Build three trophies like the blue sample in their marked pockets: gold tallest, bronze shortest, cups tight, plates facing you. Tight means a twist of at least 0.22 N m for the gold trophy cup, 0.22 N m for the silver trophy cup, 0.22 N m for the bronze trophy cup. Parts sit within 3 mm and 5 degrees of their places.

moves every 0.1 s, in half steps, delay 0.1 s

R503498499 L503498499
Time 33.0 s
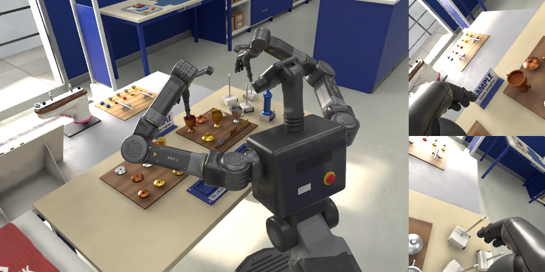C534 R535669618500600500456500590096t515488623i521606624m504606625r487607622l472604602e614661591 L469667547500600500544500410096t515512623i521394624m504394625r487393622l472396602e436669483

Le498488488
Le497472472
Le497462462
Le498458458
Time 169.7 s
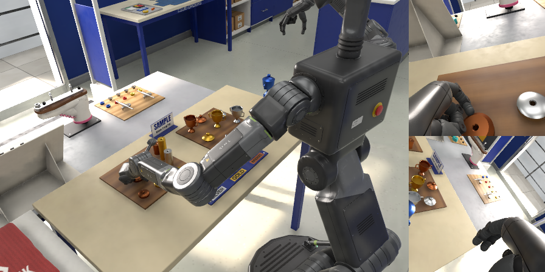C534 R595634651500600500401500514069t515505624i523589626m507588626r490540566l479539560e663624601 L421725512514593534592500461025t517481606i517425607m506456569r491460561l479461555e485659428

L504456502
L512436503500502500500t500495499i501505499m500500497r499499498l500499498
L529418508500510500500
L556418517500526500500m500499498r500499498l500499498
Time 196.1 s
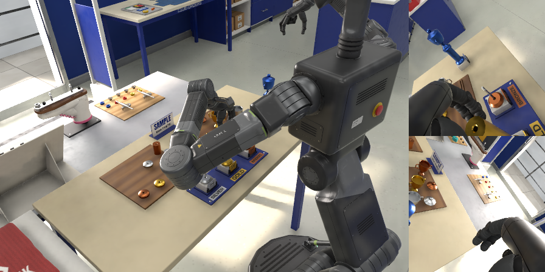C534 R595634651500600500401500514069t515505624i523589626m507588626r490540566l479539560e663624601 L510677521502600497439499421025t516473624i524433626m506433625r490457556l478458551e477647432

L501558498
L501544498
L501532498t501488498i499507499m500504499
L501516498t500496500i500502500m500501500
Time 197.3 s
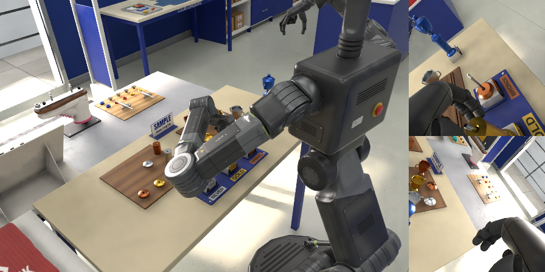C534 R595634651500600500401500514069t515505624i523589626m507588626r490540566l479539560e663624601 L510692521502600497439499421038t515480625i524426626m506427625r490458557l478459552e480651429

L498488499l501501506
L496468500r500502503
L477456508500498500500t500504500i500497500m500497500l500501504
L442464523502494501500r500501503l500500502
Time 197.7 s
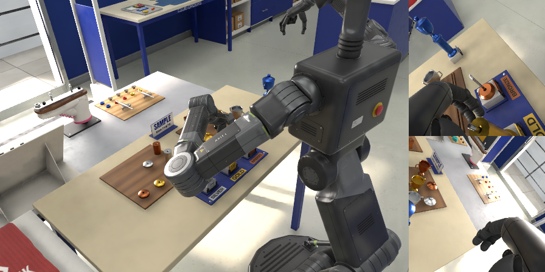C534 R595634651500600500401500514069t515505624i523589626m507588626r490540566l479539560e663624601 L510689521502600497439499421041t515481625i524425626m506425625r490460562l479461558e480650430

L413484535502492501500
L398504541502490501500
L392518543500488500500r500499501
L392522543502488501500r500499501
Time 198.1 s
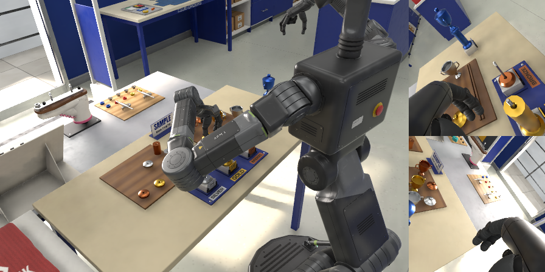C534 R595634651500600501401500514069t515505624i523589626m507588626r490540566l479539560e663624601 L494685528502600498443499418048t515485625i524422626m507422625r490461565l478461560e478650435

L392522543501488503500r500499501
L391522542501490503500
L391522542501490503500
L392524543501488503500
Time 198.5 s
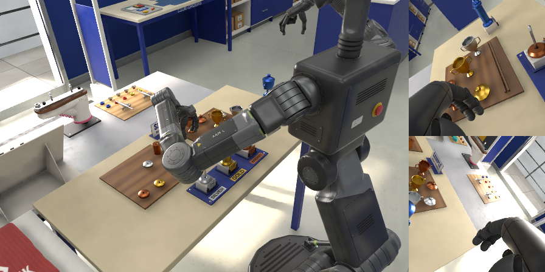C534 R595634651500600501401500514069t515505624i523589626m507588626r490540566l479539560e663624601 L472690537502600498450500413048t515485625i524422626m507422625r490460566l478461560e477653446

L392522543503488503500
L391522542503488503500
L400526540501490503500
L421536532500492504500
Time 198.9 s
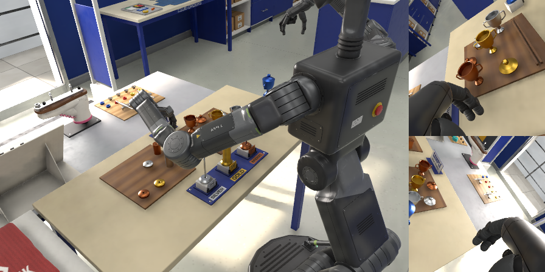C534 R595634651500600501401500514069t515505624i523589626m507588626r490540566l479539560e663624601 L449695547502600500457501410048t515485625i524422626m507422625r490460566l478461560e476653462

L447544521500494504500
L472548510
L490538502
L499520497
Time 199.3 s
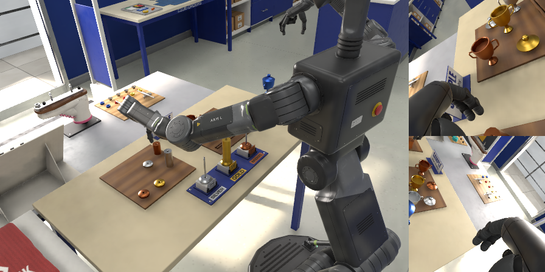C534 R595634652500600500401500514069t515505624i523589626m507588626r490540566l479539560e663624601 L437704552501600500461500408048t515485625i524422626m507422625r490460566l478461560e477650477

hold
hold
hold
L498518499t500499500i500501500m500501500
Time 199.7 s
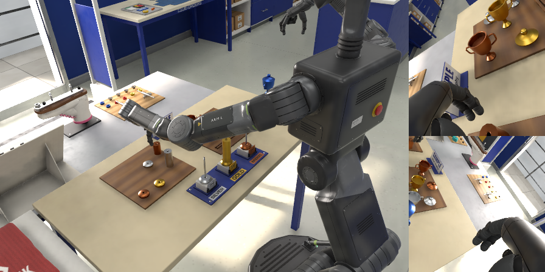C534 R595634651500600500401500514069t515505624i523589626m507588626r490540566l479539560e663624601 L436707552500600500461500408048t515485625i524422626m507422625r490460566l478461560e478650478

L500536500t500494499i499503499m500503499
L502540501t500497500i500503500m500502500
L501532498t500497500i500502500
L499520497t500493499i500504500m500504500r500500499l501500498
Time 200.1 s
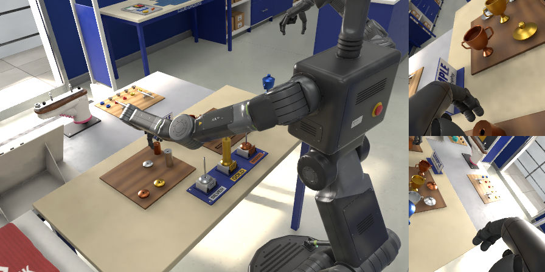C534 R595634651500600500401500514069t515505624i523589626m507588626r490540566l479539560e663624601 L436713552500600500461500408042t515481624i524425625m506424625r490460566l478461560e479651481

L501508498t500496500i500504500r500500501l501500500
Lt500492500i500509500m500509500r500500501
Lt500490500i500512500m500512500r500500501
Lt500490500i500511500m500512500
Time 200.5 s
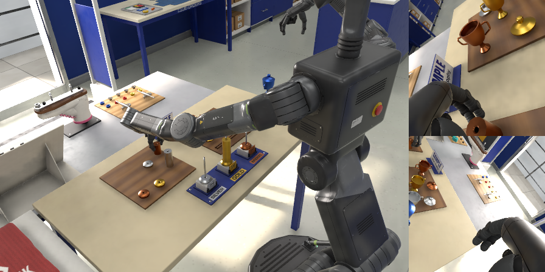C534 R595634651500600500401500514069t515505624i523589626m507588626r490540566l479539560e663624601 L436716552500600500461500408032t515476624i524430625m506429625r490460566l479461559e480651483

Lt501496499i499502499m500499499r500500499
Lt502489497i498503498m499499498r500500497l500500497
Lt502486496m499500498
L503496497t501490497i499505498r500500497
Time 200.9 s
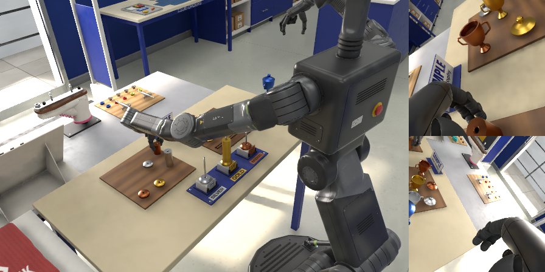C534 R595634651500600500401500514069t515505624i523589626m507588626r490540566l479539560e663624601 L436715552500600500461500408027t515474625i524432626m506433625r490460565l479461559e480651483

L514478497t501489497i499510497m500506498r500500497l501500498
L530462496l501499498
L560458493i499510498r500500497l501499498e492524423
L584464492t501486497i499510498m500506499r500500497l500500498
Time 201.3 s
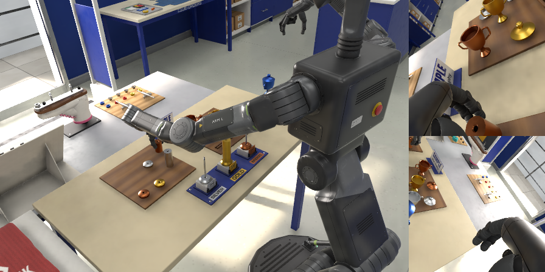C534 R595634652500600500401500514069t515505624i523589626m507588626r490540566l479539560e663624601 L439712552500600500461500408026t515473624i524432625m506433624r490460561l479460556e479653477

L602466491t501484496i499510498l500500498
L612462492t501482495i498511497m500507498r500499497l500500498
L619460492l500499498
L623458492
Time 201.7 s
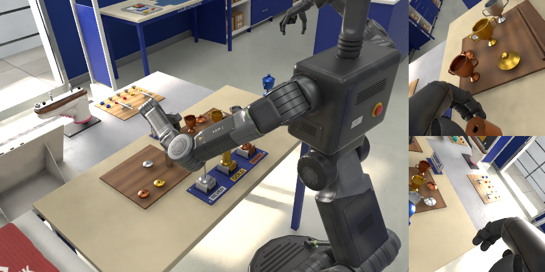C534 R595634651500600500401500514069t515505624i523589626m507588626r490540566l479539560e663624601 L458705551500600500461500408025t515473624i524433626m506434625r490460558l479460553e479658460

L623458492t502483495r500499499l500499499
L621460491
L621460491
L621458491r499499499
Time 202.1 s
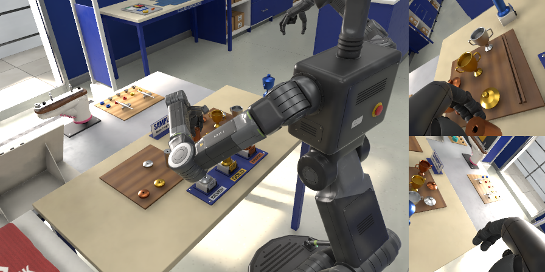C534 R595634651500600500401500514069t515505624i523589626m507588626r490540566l479539560e663624601 L483697549500600500461500408025t515473624i524433625m506434625r490459557l478459552e480659452

L619460490
L619460490
L619460492498500499500
L619460492
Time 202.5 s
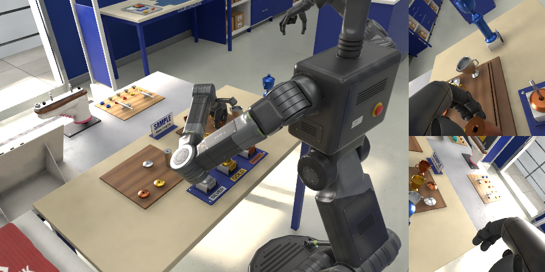C534 R595634651500600500401500514069t515505624i523589626m507588626r490540566l479539560e663624601 L508689547500600500461500408025t515473624i524433625m506434625r490458556l478459551e481661453

L603472492
L577490492
L546502494
L518504494t502485496i499510498m500506498r500499499
